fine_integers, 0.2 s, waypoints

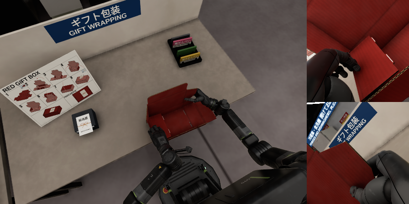R 513 -118 912, 19 98 2, 97 -19 18, 0, tips 16 42 123, 21 56 124, 5 51 124, -12 49 120, -27 52 109. L 389 123 865, 24 11 -96, -96 17 -22, 71, tips 15 -5 124, 21 -85 125, 6 -96 126, -12 -88 121, -27 -90 109. Base. Camera 233 238 1818, 34 -18 -92, -44 -90 1
51285,-11838,91180,-12638,-12411,-14886,0,1575,4189,12299,2132,5630,12414,463,5144,12411,-1193,4870,12031,-2701,5208,10916,38922,12340,86500,-18747,21875,-1111,7077,1477,-470,12418,2105,-8518,12464,610,-9576,12594,-1241,-8780,12126,-2742,-8995,10895,0,0,0

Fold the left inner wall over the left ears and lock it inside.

50979,-11204,90844,-12682,-12378,-14813,0,1287,6449,11228,2082,4979,12182,491,3613,11483,-1121,4540,11873,-2708,5201,10917,38417,11597,85601,-18214,22931,-670,6439,1537,-585,12428,2206,-8238,12480,445,-8810,12535,-1235,-8798,12125,-2739,-8999,10925,-22,26,1
